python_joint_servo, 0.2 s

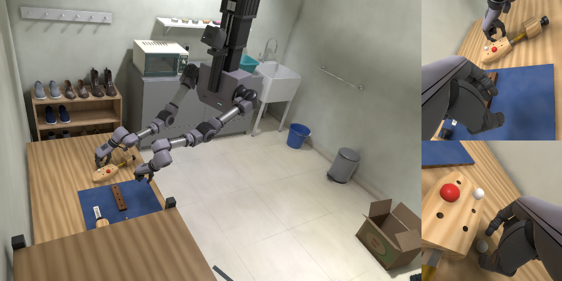R joints 35 -2 51 -21 -49 14, 682 -298 29, 2 -18 -98, 99 -15 5, 18, tips 15 23 124, 22 69 125, 5 44 74, -11 41 67, -27 38 60. L joints 60 -10 36 28 -82 -67, 679 60 142, 0 1 -100, -26 97 1, 29, tips 15 -25 124, 22 -69 125, 5 -69 125, -11 -40 66, -27 -38 60. Torso joints 507. Base. Camera 1502 902 1200, -72 -43 -54, -60 78 18
right.servo_j([0.617, -0.035, 0.895, -0.359, -0.864, 0.251])
right.gripper.move(0.018)
right.move_thumb(0.015, 0.023, 0.124)
right.move_index(0.022, 0.069, 0.125)
right.move_middle(0.005, 0.044, 0.074)
right.move_ring(-0.011, 0.041, 0.067)
right.move_little(-0.027, 0.038, 0.060)
left.servo_j([1.048, -0.183, 0.632, 0.493, -1.426, -1.167])
left.gripper.move(0.029)
left.move_thumb(0.015, -0.025, 0.124)
left.move_index(0.022, -0.069, 0.125)
left.move_middle(0.005, -0.069, 0.125)
left.move_ring(-0.011, -0.040, 0.066)
left.move_little(-0.027, -0.038, 0.060)
torso.move(0.507)
base.move(0.000, 0.000, 0.000)

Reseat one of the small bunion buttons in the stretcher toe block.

right.servo_j([0.619, -0.035, 0.852, -0.373, -0.821, 0.273])
right.move_index(0.022, 0.070, 0.125)
right.move_middle(0.005, 0.043, 0.075)
right.move_little(-0.027, 0.037, 0.060)
left.servo_j([1.048, -0.183, 0.631, 0.493, -1.426, -1.167])
left.move_thumb(0.015, -0.024, 0.124)
left.move_index(0.023, -0.069, 0.125)
